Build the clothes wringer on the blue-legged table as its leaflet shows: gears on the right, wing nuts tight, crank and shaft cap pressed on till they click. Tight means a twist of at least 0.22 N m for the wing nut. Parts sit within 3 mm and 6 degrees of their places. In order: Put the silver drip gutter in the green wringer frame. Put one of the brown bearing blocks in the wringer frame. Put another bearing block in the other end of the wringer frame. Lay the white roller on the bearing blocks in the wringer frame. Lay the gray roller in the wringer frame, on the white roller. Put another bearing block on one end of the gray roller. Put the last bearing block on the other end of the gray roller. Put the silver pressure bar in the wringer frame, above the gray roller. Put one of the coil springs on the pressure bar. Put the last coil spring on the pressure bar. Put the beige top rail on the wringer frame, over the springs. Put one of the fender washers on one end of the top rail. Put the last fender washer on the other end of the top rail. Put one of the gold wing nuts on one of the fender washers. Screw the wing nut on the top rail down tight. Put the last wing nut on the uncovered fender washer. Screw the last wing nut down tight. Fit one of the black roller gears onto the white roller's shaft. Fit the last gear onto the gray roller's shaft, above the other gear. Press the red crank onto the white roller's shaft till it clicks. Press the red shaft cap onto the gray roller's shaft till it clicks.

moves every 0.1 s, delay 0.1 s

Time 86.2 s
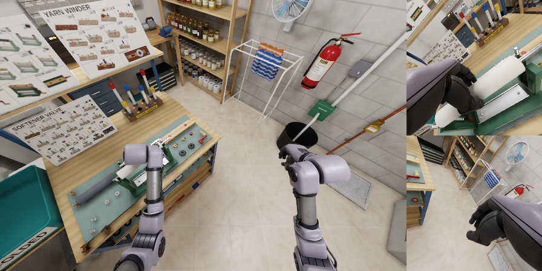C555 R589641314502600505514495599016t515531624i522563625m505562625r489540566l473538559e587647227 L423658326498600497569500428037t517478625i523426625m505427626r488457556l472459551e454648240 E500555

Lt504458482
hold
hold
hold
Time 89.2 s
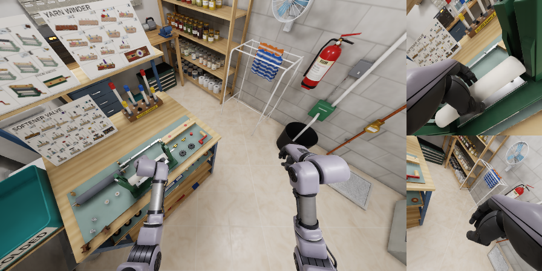C555 R589641314502600505514495599016t515531624i522563625m505562625r489540566l473538559e587647227 L423688326498600498567500426053t515487625i524418626m505419626r488459559l472461553e451653229 E500555

L500493500t500499500i500501500r500501505l500501504
L501480500i500503500m500502499r500501505l500501504
L495471501l500501503
L483470501
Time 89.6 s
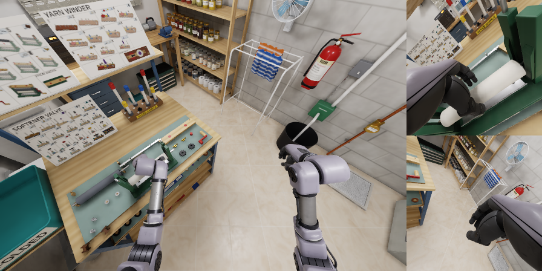C555 R589641314502600505514495599016t515531624i522563625m505562625r489540566l473538559e587647227 L423683326498600498567500426053t515487625i524419626m505420625r489460565l473462558e451652230 E500555

L467477501499500499500t500501500i500499500m500499500
L455488501499499499500
L448497500499499499500
L446501500
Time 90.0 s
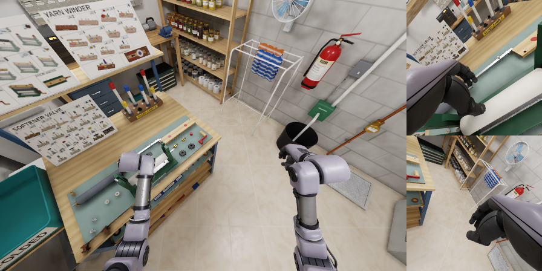C555 R589641314502600505514495599016t515531624i522563625m505562625r489540566l473538559e587647227 L408676327499600497568499427054t515488625i524419626m505419625r489460566l473462559e440651233 E500555

L447504498500499499500
L447506495
L449507489501499499500
L452508482
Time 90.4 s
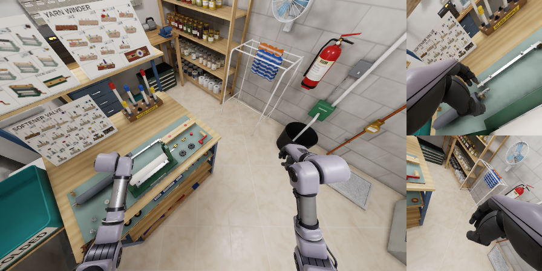C555 R589641314502600505514495599016t515531624i522563625m505562625r489540566l473538559e587647227 L386678325500600496569497427054t515488625i524419626m505419625r489460566l473462559e419648231 E500555

L455508475
L457509470501500500500
L458511467
L460514467501500500500
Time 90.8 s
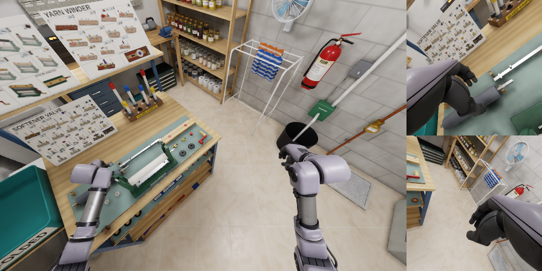C555 R589641314502600505514495599016t515531624i522563625m505562625r489540566l473538559e587647227 L367681315501600498569498427054t515488625i524419626m505419625r489460566l473462559e400643219 E500555

L463514470502499501500
L467512474502499501500
L477508481
L489503491
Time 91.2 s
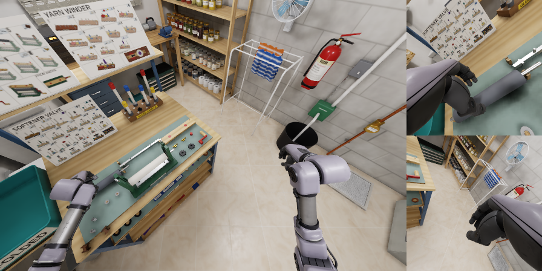C555 R589641314502600505514495599016t515531624i522563625m505562625r489540566l473538559e587647227 L352687303500600499569500428054t515488625i524419626m505419625r489460566l473462559e385634205 E500555

hold
hold
hold
L500500500
hold
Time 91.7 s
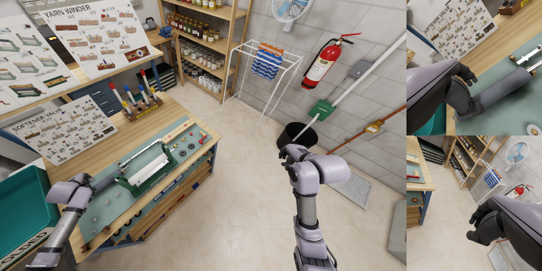C555 R589641314502600505514495599016t515531624i522563625m505562625r489540566l473538559e587647227 L350687302500600500570500428054t515488625i524419626m505419625r489460566l473462559e383632203 E500555

L500501499
hold
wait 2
L502510505
L504521509
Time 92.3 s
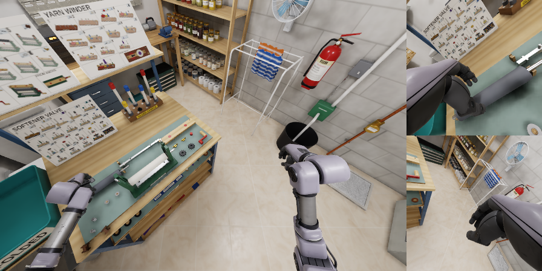C555 R589641314502600505514495599016t515531624i522563625m505562625r489540566l473538559e587647227 L350687301500600500569500428054t515488625i524419626m505419625r489460566l473462559e383632203 E500555

L506527510501500500500
L505526507
L502523503
L501520502
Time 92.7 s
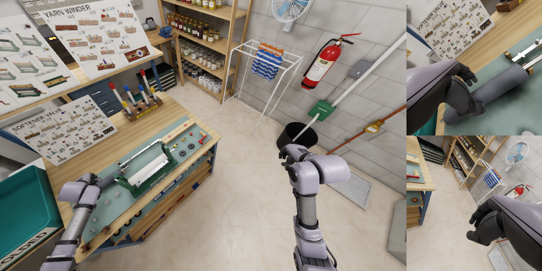C555 R589641314503600505515495599016t515531624i522563625m505562625r489540566l473538559e587647227 L352697305500600500569500428054t515488625i524419626m505419625r489460566l473462559e391639208 E500555

L500512500
hold
L500500500
hold
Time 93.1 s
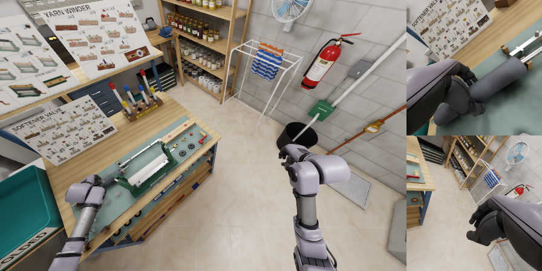C555 R589641314502600505514495599016t515531624i522563625m505562625r489540566l473538559e587647227 L352703305500600500569500428054t515488625i524419626m505419625r489460566l473462559e394641210 E500555

hold
hold
Lt500496500i500503500m500503500
Lt500495500i500505500m500505500
Lt500495500m500505500
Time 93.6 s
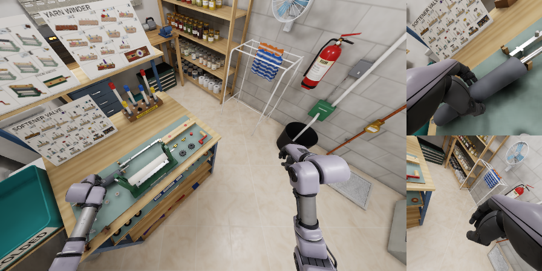C555 R589641314502600505514495599016t515531624i522563625m505562625r489540566l473538559e587647227 L352703305500600500569500428053t515487625i524419626m505420625r489460566l473462559e395641210 E500555

Lt500496500i499505500m500505500
Lt500496500i499506500m500505500
Lt500496500i499506500m500502500
Lt500499500i500502500
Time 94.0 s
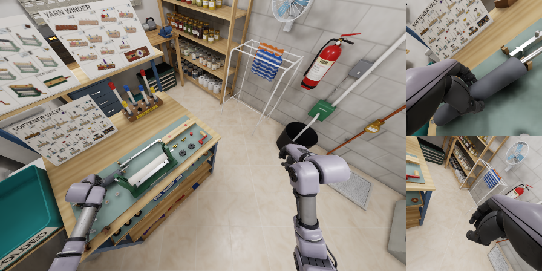C555 R589641314502600505514495599016t515531624i522563625m505562625r489540566l473538559e587647227 L352703305500600500569500428042t515482625i523425626m505426625r489460566l473462559e395641210 E500555

Lt501483497i499508498m500508498r500500499l500500499
Lt503467490i499516496m500516495r500500497l500500497
Lt504457483i498522493m500521492
L500493500t504459483r500500497l500500498
L500480500t505458482i498525492m500523491r500500497l500500498
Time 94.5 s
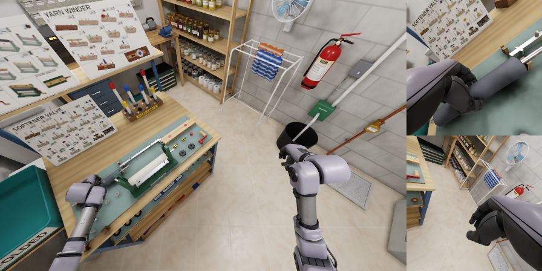C555 R589641314502600505514495599016t515531624i522563625m505562625r489540566l473538559e587647227 L353703305500600500570500428037t515479624i523427625m505427625r489460563l473462556e395641210 E500555

L505466505t505458483i498525493l500500498
L515459512r500500497l500500498
L525457517500501500500
L532457520t506457482i498524493r500499497l500499498
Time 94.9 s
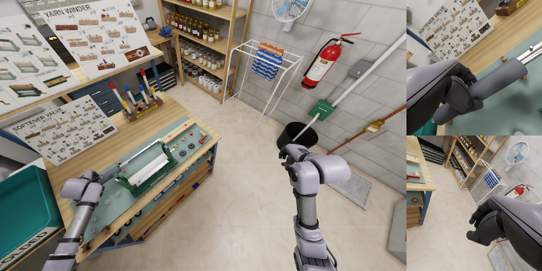C555 R589641314502600505514495599016t515531624i522563625m505562625r489540566l473538559e587647227 L357690308500600501570501428037t514479624i523428626m505427625r489460559l473462554e391639209 E500555

L533458522
L532459523500500499500
L532460523r500499499l500499499
L534461522
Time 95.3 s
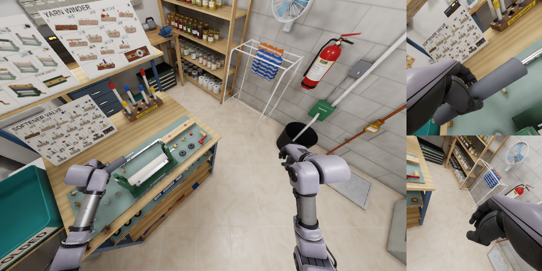C555 R589641314503600505515495599016t515531624i522563625m505562625r489540566l473538559e587647227 L370674316501600501569500428037t514479624i523428626m505427625r488459557l473461552e396641216 E500555

L538465520
L542467516500500500500
L544470511
L547471508
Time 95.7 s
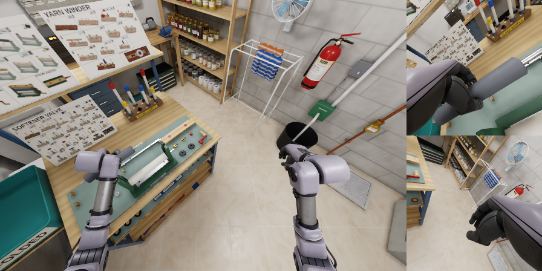C555 R589641314503600505515495599016t515531624i522563625m505562625r489540566l473538559e587647227 L387660323501600501569500428037t514479624i523428626m505427625r488458556l472460552e410645229 E500555

L549474506500500500500
L551476504
L551480503
L552484504
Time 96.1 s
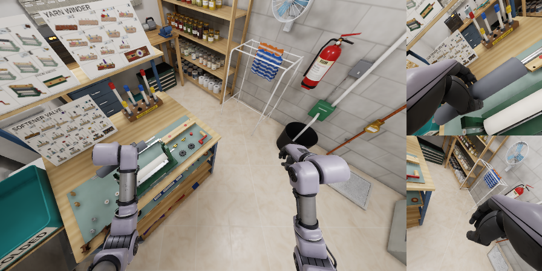C555 R589641314503600505515495599016t515531624i522563625m505562625r489540566l473538559e587647227 L407650325500600501569501428037t514479624i523428626m505427625r488458556l472460552e431648239 E500555

L542496504499500501500
L527512503t507457482r500499499l500499499
L512524502
L503526501
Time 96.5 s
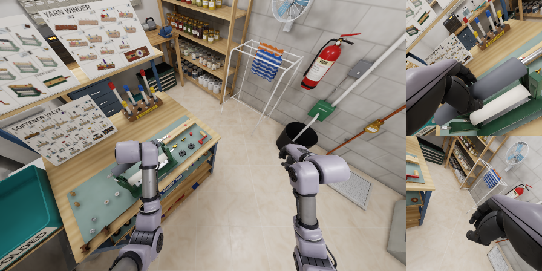C555 R589641314503600505514495599016t515531624i522563625m505562625r489540566l473538559e587647227 L422651326499600500569501428037t515479624i523428626m505427625r488457556l472460551e452647242 E500555

L500519501
L500508500
hold
hold
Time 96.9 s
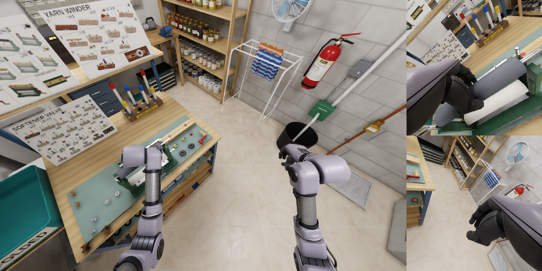C555 R589641314502600505514495599016t515531624i522563625m505562625r489540566l473538559e587647227 L423659326499600500569501428037t515479625i523427626m505427625r488457555l472459551e453649238 E500555

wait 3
L499497501
hold
L499497501
hold
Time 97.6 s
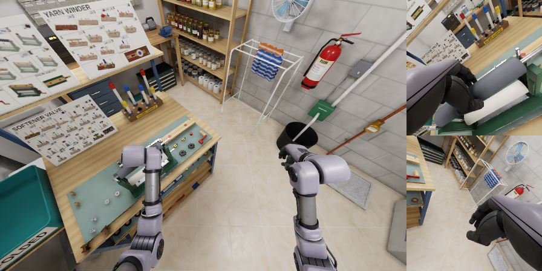C555 R589641314502600505514495599016t515531624i522563625m505562625r489540566l473538559e587647227 L423658326499600500569501428037t515479625i523427626m505427625r488457555l472459551e452649238 E500555

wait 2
L500498501500501501500
L500502501
L500508500
L500516500
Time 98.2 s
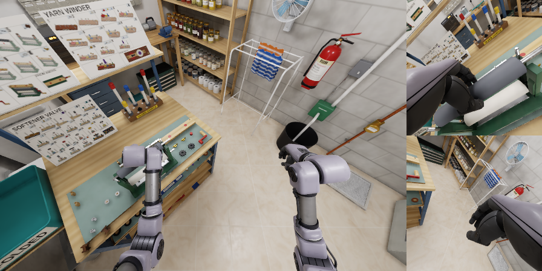C555 R589641314502600505514495599016t515531624i522563625m505562625r489540566l473538559e587647227 L423659327499600500569501427037t515479625i523427626m505428625r488457555l472459551e453649238 E500555

L499522500
L499528500
L500531500
L500527500
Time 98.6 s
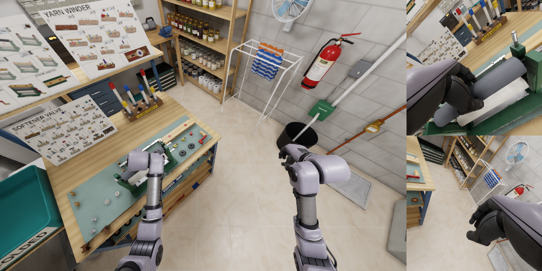C555 R589641314502600505514495599016t515531624i522563625m505562625r489540566l473538559e587647227 L422670326499600500569501427037t515479625i523427626m505428625r488457555l472459551e452651234 E500555

L500519501500500500500
L499509501
hold
hold
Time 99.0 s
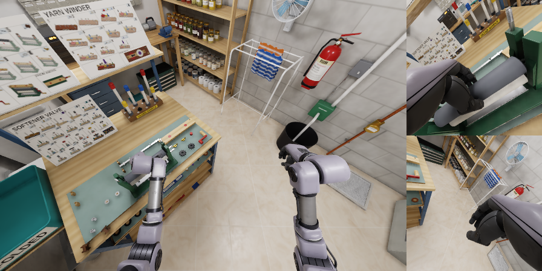C555 R589641314502600505514495599016t515531624i522563625m505562625r489540566l473538559e587647227 L423678326499600500569501427037t515479625i523427626m505428625r488457555l472459551e451652231 E500555

hold
L500499500t504466489i499518495m500517494
Lt501488498i500506499m500506499
Lt500501500i500499500m500499500
hold
Li500499500
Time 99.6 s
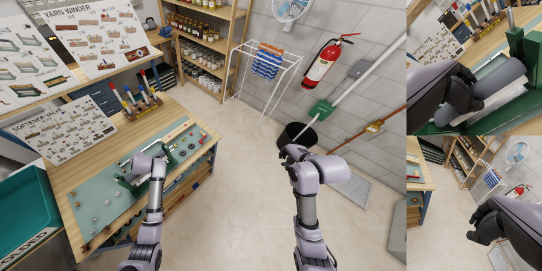C555 R589641314502600505514495599016t515531624i522563625m505562625r489540566l473538559e587647227 L422678326499600500569501427041t515482625i523426626m505426626r488457555l472459551e451652231 E500555

Lt500500499m500499500
Lt500502500i500497500m500497500
Lt500506500i501494500m500493500r500501503l500501502
Lt500507500i501493500m500493500r500503506l501502505
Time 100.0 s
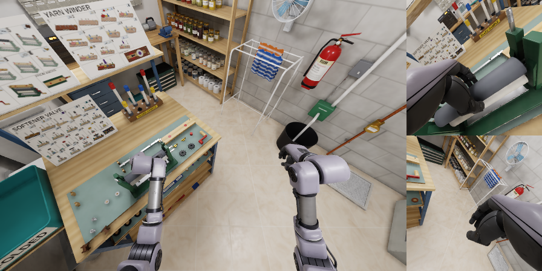C555 R589641314502600505514495599016t515531624i522563625m505562625r489540566l473538559e587647227 L422678326499600500569501427045t515483624i523424626m505423626r488457556l472460551e451652231 E500555

Lt500504500i500497500m500496500r500503507l501503506
L500498500t500501500m500500499r500501506l500501505
L500488500t500499500r500500504l500500504
L501475500m500501500r500500503l500500502
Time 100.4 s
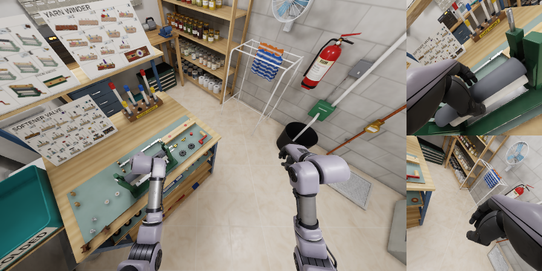C555 R589641314502600505514495599016t515531624i522563625m505562625r489540566l473538559e587647227 L422677326499600500569501427054t515488624i524419626m505419625r489460564l473462557e451652231 E500555

L500465500502503498500t500499500
L500462499503506497500t500498500i500502499m500501500l500500501
L498463498506510495500t500495500i500505500m500505500
L498469497508512494500i500505500
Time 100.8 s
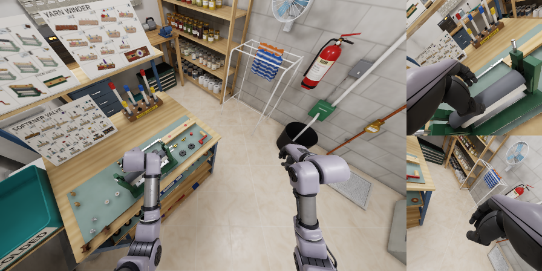C555 R589641314502600505514495599016t515531624i522563625m505562625r489540566l473538559e587647227 L423663326502600504564502424051t515486624i523421625m505420625r489460566l473462559e451651234 E500555

L497471496509514493500t500495500i500505500m500505500
L497472496509514493500t499500500i500501500m500501500
L497472497509514492500t500492499i500505499m500504499r500500499l500500499
L498473496508514492500t500499500i500501500m500501500r500500501l500501500
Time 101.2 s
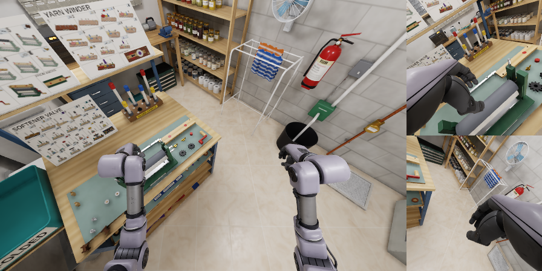C555 R589641314502600505514495599016t515531624i522563625m505562625r489540566l473538559e587647227 L422650325513598515549507413042t515482624i523425626m505425625r489460566l473462560e440652231 E500555

L498471497509514492500t500497500i500502500m500501500r500500501
L498472497509514492500t500501500i500499500
L498476497508512493500
L498480497506510494500t500501500
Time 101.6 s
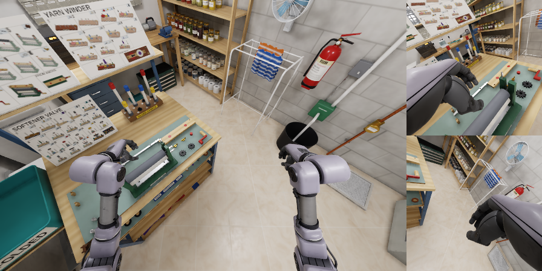C555 R589641314502600505514495599016t515531624i522563625m505562625r489540566l473538559e587647227 L422639324527594523531514406037t515479624i523427625m505427625r489460567l473463560e419650227 E500555

L499489499504506496500
hold
hold
L500501500r500500499
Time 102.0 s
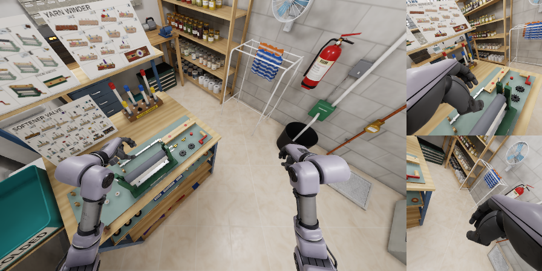C555 R589641314502600505514495599016t515531624i522563625m505562625r489540566l473538559e587647227 L422634324532591525525518405038t515480624i523427625m505427625r489460567l473463560e405645223 E500555

hold
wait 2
L500501499
hold
hold
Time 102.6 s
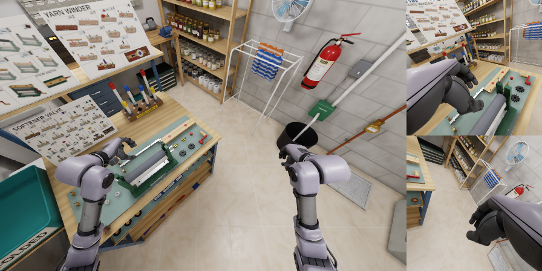C555 R589641314502600505514495599016t515531624i522563625m505562625r489540566l473538559e587647227 L422635324533591525525518405038t515480624i523427625m505427625r489460566l473463560e405645223 E500555

hold
B499501503
B494504514
B487508528
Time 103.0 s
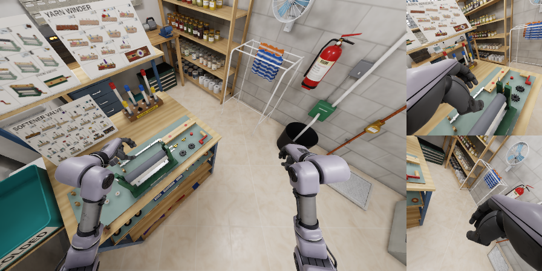C555 R589641314502600505514495599016t515531624i522563625m505562625r489540566l473538559e587647227 L421635323533591526526518405038t515480624i523427625m505427625r489460566l473463560e405645222 E500555

B479513543
B473517556
B468520566
B465522573
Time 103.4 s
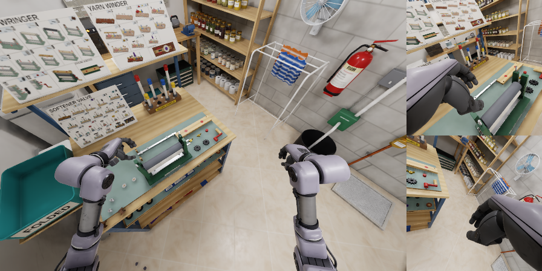C555 R584638314502600505511495599016t515531624i522563625m505562625r489540566l473538559e587645226 L416632318532591527529518406038t515480624i523427625m505427625r489460566l473463560e405643220 E500555

B463522575
B463522576
B465521573
B469519564
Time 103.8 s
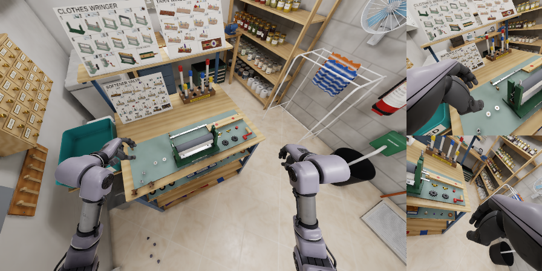C555 R588638318502600504511495599016t515531624i522563625m505562625r489540566l473538559e590644230 L420632322532591526528517406038t515480624i523427625m505427625r489460566l473463560e408642225 E500555

B474516554
B480513542
B487509528
B494504513
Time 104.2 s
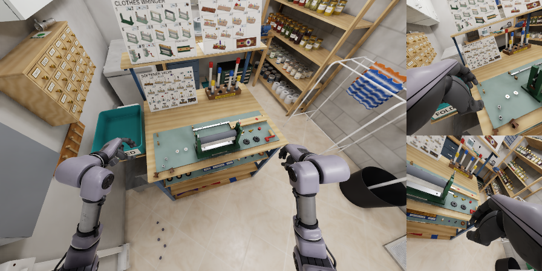C556 R585638314502600504513495599016t515531624i522563625m505562625r489540566l473538559e585644227 L417632320532591526527518405038t515480624i523427625m505427625r489460566l473463560e403642221 E500555

hold
hold
hold
hold
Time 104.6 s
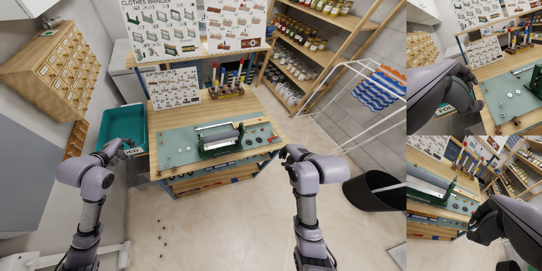C555 R591641318502600505513495599016t515531624i522563625m505562625r489540566l473538559e590648231 L424635326532591526526518405038t515480624i523427625m505427625r489460566l473463560e408646224 E500555

hold
hold
L499516499502504498500
L498534499505508496500
L497549497507511495500
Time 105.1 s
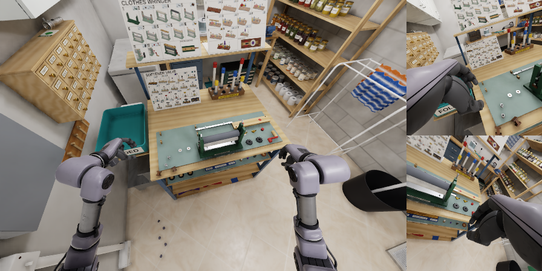C555 R591641318502600505513495599016t515531624i522563625m505562625r489540566l473538559e590648231 L424637326534590526525518405038t515480624i523427625m505427625r489460566l473463560e406646222 E500555

L498556497509513493500
L498559497509514492500
L496560497509513492500
L496558497509513493500
